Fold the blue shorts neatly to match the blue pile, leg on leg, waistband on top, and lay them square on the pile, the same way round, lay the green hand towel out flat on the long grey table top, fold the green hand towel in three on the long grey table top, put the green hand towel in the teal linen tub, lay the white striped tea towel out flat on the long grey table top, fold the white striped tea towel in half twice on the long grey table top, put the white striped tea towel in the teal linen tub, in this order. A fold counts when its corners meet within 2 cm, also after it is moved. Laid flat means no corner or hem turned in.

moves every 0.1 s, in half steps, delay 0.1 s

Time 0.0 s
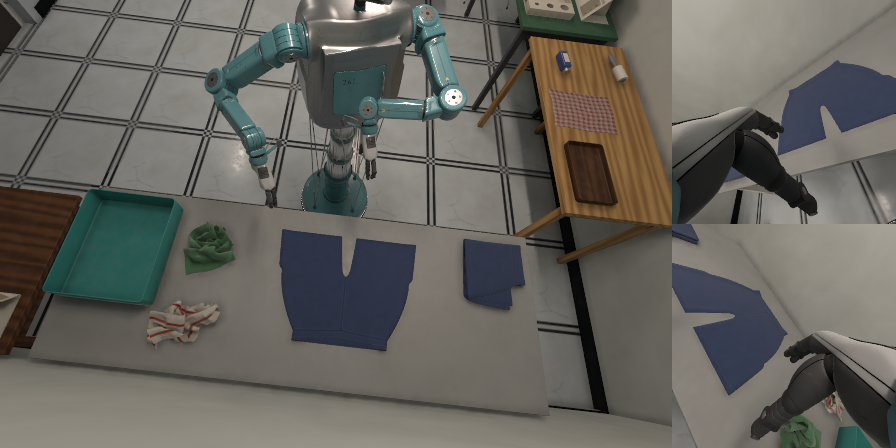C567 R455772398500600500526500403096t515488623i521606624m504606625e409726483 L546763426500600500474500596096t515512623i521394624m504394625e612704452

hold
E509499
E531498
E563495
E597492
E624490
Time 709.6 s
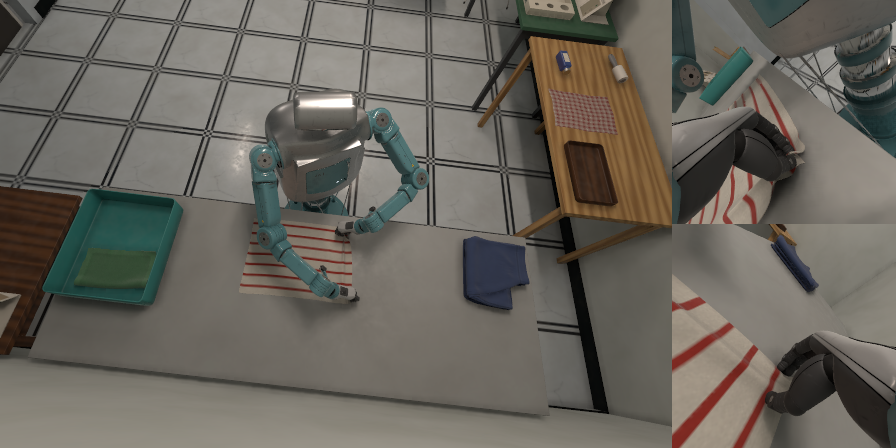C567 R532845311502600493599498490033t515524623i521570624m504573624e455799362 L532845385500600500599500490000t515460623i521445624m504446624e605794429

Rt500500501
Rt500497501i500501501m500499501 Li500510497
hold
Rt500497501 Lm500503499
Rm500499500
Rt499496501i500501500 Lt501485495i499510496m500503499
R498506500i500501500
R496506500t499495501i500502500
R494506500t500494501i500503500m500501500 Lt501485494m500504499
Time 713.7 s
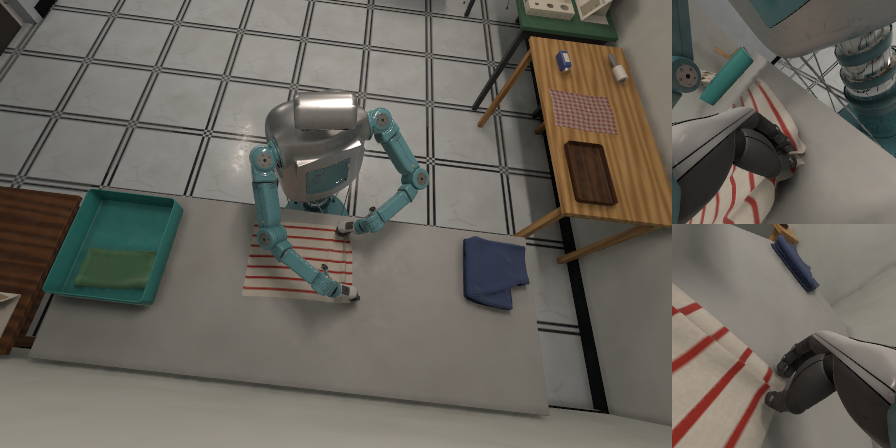C567 R532841311499600493600500490035t515522625i521572626m504572625e455798361 L532845385500600500599500490000t516459624i522445625m505447624e605794429

R514492495
R512496497
R508500499
hold
hold
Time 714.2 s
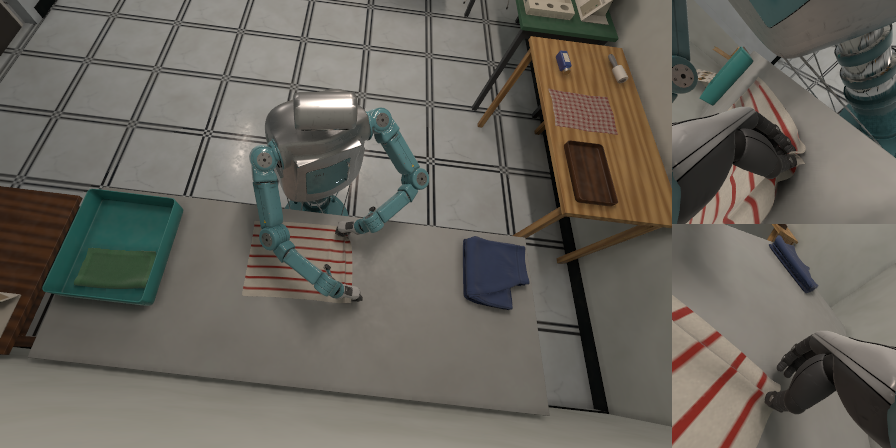C567 R535840310499600493600500490035t515522625i521572625m504572625e458796360 L532845385500600500599500490000t516459624i522445625m505447624e605794429

hold
R504504500
R508508501500500498500
R508512501
R506512500502500498500
R504512500
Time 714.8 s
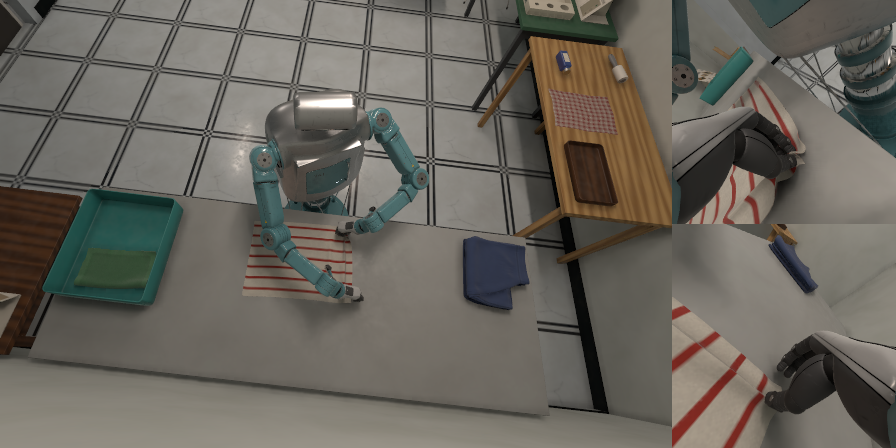C567 R536841310500600493599499490035t515522625i521572625m504572625e459796361 L532845385500600500599500490000t516459624i522445625m505447624e605794429

R504514500500500498500
R500516500
R498514500
hold
hold
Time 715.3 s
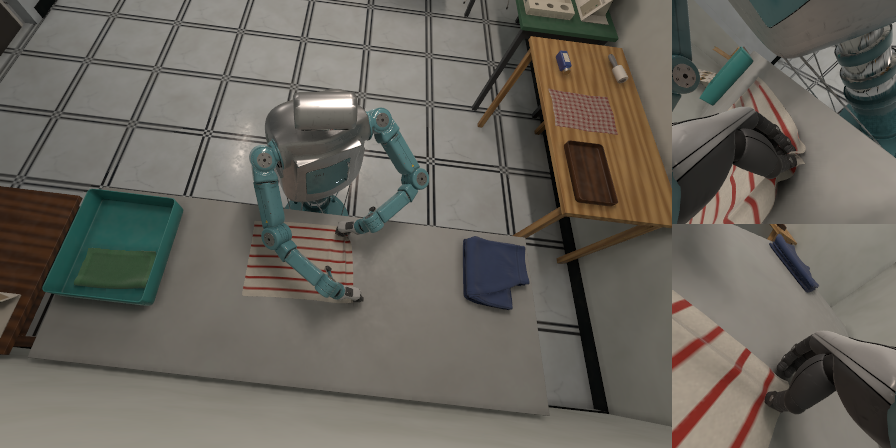C567 R536844310501600493599498490035t515522625i521572625m504572625e460797362 L532845385500600500599500490000t516459624i522445625m505447624e605794429

hold
R498502500
R498504500
R500506500
R500506500
R500508498
hold
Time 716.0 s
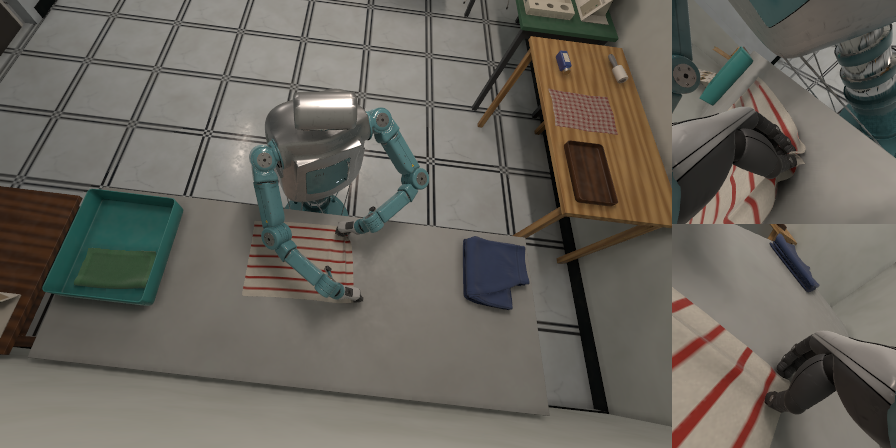C567 R536845310501600493599498490035t515522625i521572625m504572625e460797362 L532845385500600500599500490000t516459624i522445625m505447624e605794429

R500506500
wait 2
Rt500501500
R498506500
R496506500i500499500m500499500
Rt501505499i500497499m500498499
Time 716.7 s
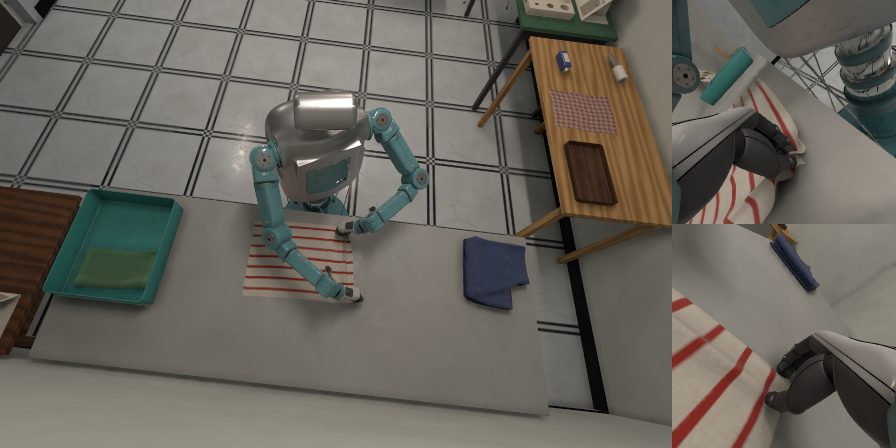C567 R536845310501600493599499490035t515522625i521571625m504572625e460797362 L532845385500600500599500490000t516459624i522445625m505447624e605794429

R496508500t500502500i500497500m500497500
R496506500t500504500i500498500m500499500
R496506502t501510498i500495499m500497499
R496506500t501517496i500490497m500494498
R496506500t502517495i500489497m500494498
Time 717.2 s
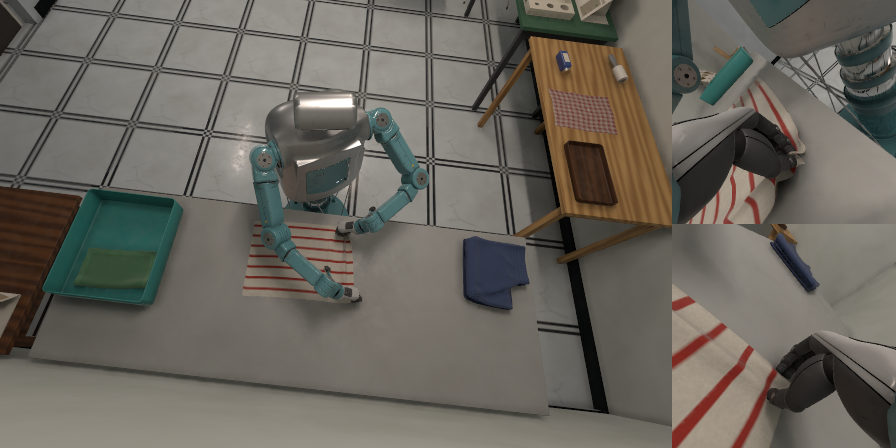C567 R535845310501600493599499490027t515527624i521568625m504569625e459798362 L532845385500600500599500490000t516459624i522445625m505447624e605794429

Rm500495499
R498502500t500504499
Rt499498502i500500501m500499501
Rt499495503i500502502
Rt499494503
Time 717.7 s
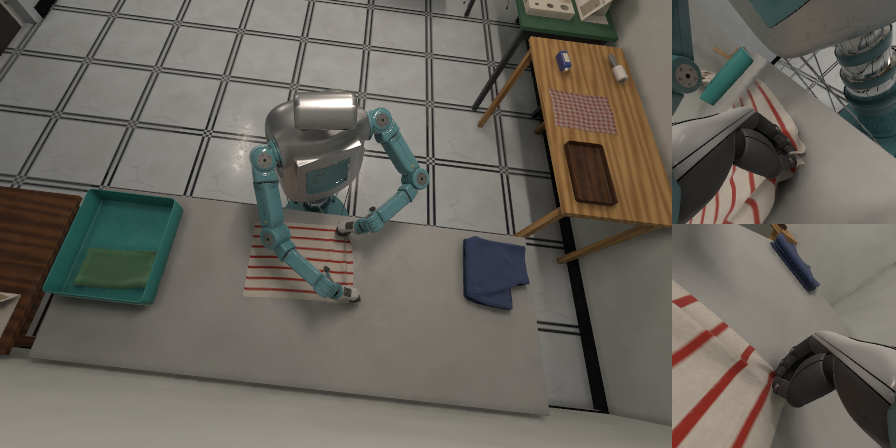C567 R535846310501600493599498490004t516541621i521558623m504562624e459798362 L532845385500600500599500490000t516459624i522445625m505447624e605794429

Rm500499501
Rt500496501i500502501
Rt500496501
hold
Rt500496501i500502501
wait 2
Rt500496501i500503501m500501500
R500504500
Rt500503500i500498500m500498500
Rt501510498i500494498m500496499
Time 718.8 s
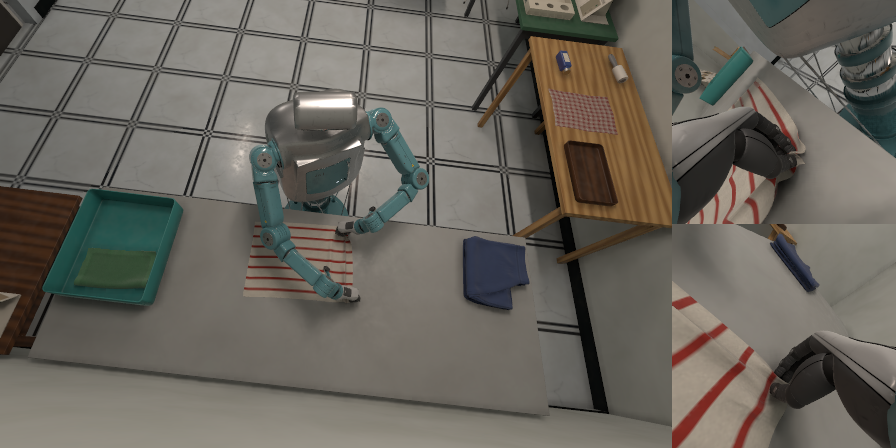C567 R535845310501600493599498490011t515535623i521560625m504562625e459798362 L532845385500600500599500490000t516459624i522445625m505447624e605794429

Rt502515495i500490497m500494498
R500502502t501513496m500495498
Ri499493498m500496499
R500502500
R500504498t501510496i499492497m500496499
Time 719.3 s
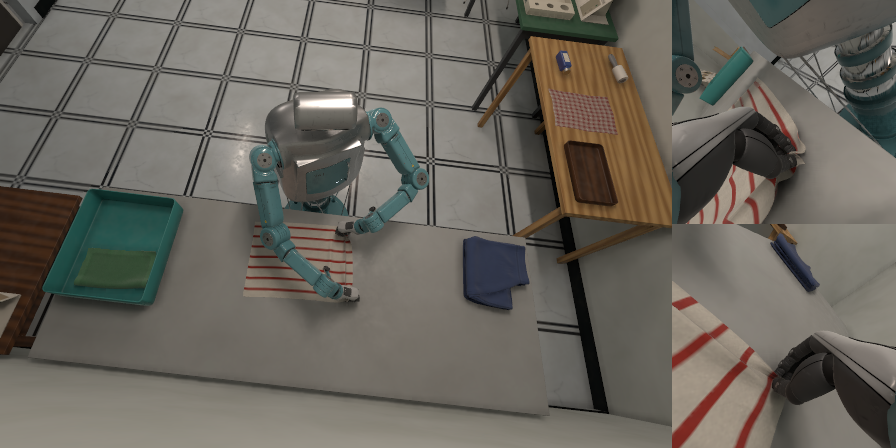C567 R535846311501600493599498490000t516542622i521555624m504557624e459798362 L532845385500600500599500490000t516459624i522445625m505447624e605794429

hold
Rt501509497i500493498
Rt501510497
Rt501511496i500492497m501496499
R500502500t501512496i499491497
Rt501512495
Rm500496498
Rt501513495i500490496
Rm500496498
hold
R498504500
R498502500
R496492500500500502500 L500494500
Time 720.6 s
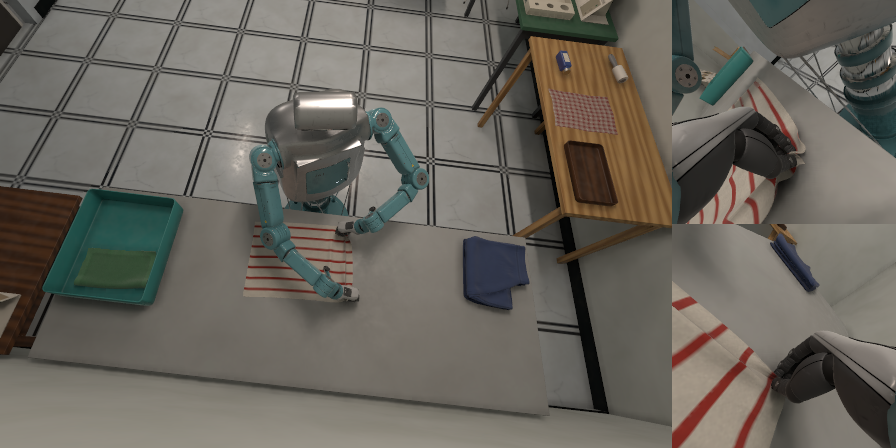C567 R535845310501600493599498490000t517542623i521555625m504555624e459798362 L532845385500600500599500490000t516459624i522445625m505447624e605794429

R494482500500500504500 L498484502
R494474500 L496478502
R490476501m500496499 L496478502
R488478501 L494478500
R486480501 L492478499
